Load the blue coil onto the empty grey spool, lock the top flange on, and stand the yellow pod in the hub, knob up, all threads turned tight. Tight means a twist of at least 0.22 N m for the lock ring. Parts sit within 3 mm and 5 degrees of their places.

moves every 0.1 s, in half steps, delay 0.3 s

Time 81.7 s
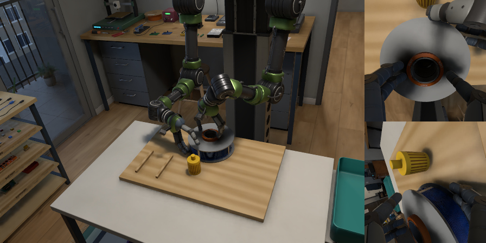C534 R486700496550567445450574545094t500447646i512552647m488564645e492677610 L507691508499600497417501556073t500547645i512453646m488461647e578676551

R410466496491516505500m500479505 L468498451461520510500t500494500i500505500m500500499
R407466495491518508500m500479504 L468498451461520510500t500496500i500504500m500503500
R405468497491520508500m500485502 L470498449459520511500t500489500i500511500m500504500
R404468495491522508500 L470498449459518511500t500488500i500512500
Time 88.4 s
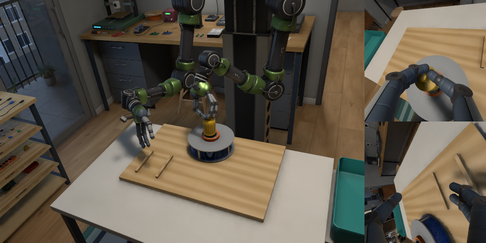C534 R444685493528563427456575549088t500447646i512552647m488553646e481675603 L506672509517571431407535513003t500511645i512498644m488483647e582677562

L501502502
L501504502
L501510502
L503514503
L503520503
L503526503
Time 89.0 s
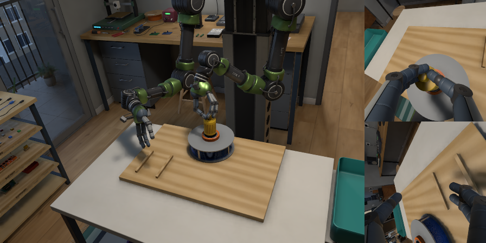C534 R444685493528563427456575549088t500447646i512552647m488553646e481675603 L506673509517571431407535513003t500511645i512498644m488483647e582677562

L501536502
L501546502t500494498m500510496
L501558502
L503564500
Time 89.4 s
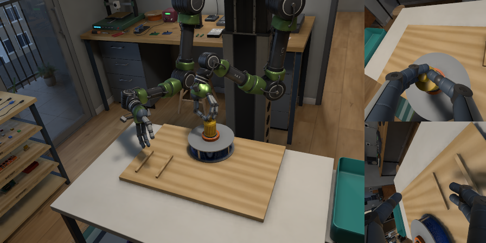C534 R444685493528563427456575549088t500447646i512552647m488553646e481675603 L506676510517571431407535513003t500511645i512498644m488483647e585678563

L503566500
L502558499
L503548500
L501536502
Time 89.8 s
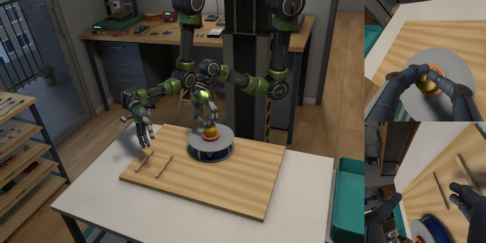C534 R444685493528563427456575549088t500447646i512552647m488553646e481675603 L506685510517571431407535513003t500511645i512499644m488483647e590678564

L501524502
L501516502
hold
hold
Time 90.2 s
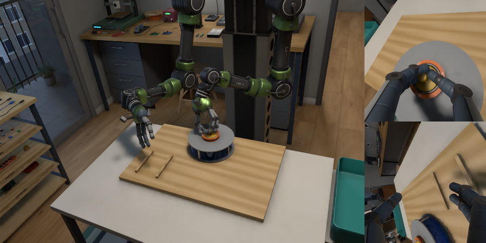C534 R444685493528563427456575549088t500447646i512552647m488553646e481675603 L506692509517571431407535513003t500511645i512499644m488483647e592678564

hold
Lt500497499m500506499
Lt500501500m500501500
L503504500t500502500i500498500m500499500
L504500502t500501500i500499500
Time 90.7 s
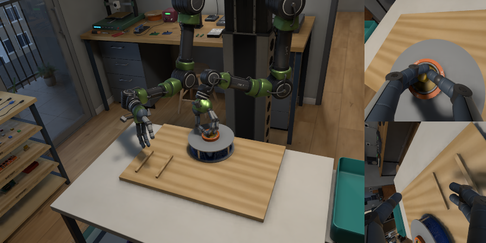C534 R444685493528563427456575549088t500447646i512552647m488553646e481675603 L506694509517571431407535513003t500511645i512499644m488482647e592678564

L501494504t500502500i500498500m500499499
L501484510
L497470518t500511500i500485501m500491499
L495456528t500520501i500476502m500481500
L493446541t500525501i500470502m500476500
L489440552i500476501m500485500
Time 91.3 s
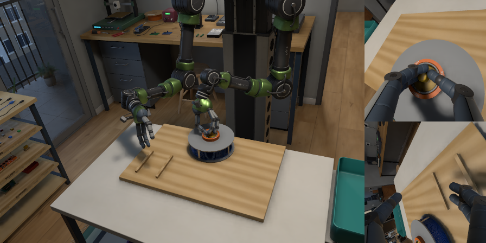C534 R444685493528563427456575549088t500447646i512552647m488553646e481675603 L506693510517571432407535513007t500513645i512497644m488481646e592678564

L487440556t500509500m500496500
L487444553i500493500m500502500
L491456542
L495472531
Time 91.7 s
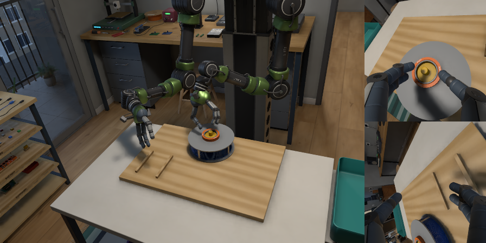C534 R444685493528563427456575549088t500447646i512552647m488553646e481675603 L504683517517571431407535513058t500537646i512467646m488459646e587678564

L499486517
hold
hold
hold
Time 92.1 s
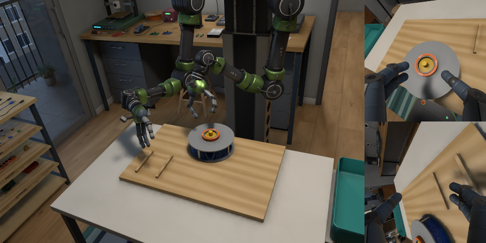C534 R444685493528563427456575549088t500447646i512552647m488553646e481675603 L503676523517571431407535513060t500539646i512462646m488461647e582677564

hold
hold
hold
hold
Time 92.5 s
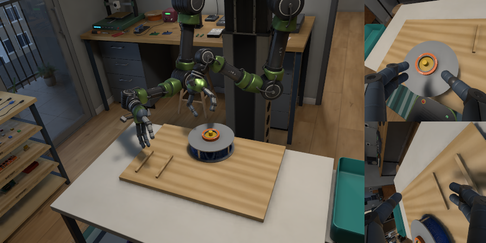C534 R444685493528563427456575549088t500447646i512552647m488553646e481675603 L503675524517571431407535513060t500539646i512462646m488461647e582677564

hold
hold
hold
hold
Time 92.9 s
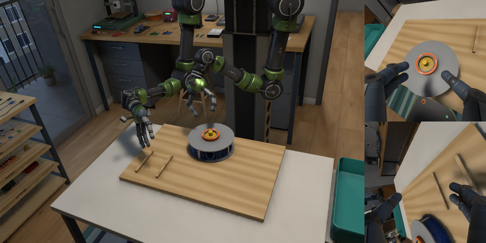C534 R444685493528563427456575549088t500447646i512552647m488553646e481675603 L502675524517571431407535513060t500539646i512462646m488461647e582677564

hold
hold
hold
hold
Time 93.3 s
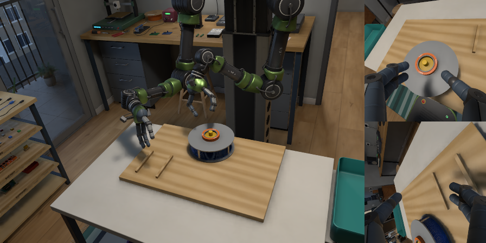C534 R444685493528563427456575549088t500447646i512552647m488553646e481675603 L502675524517571431407535513060t500539646i512462646m488461647e582677564

done
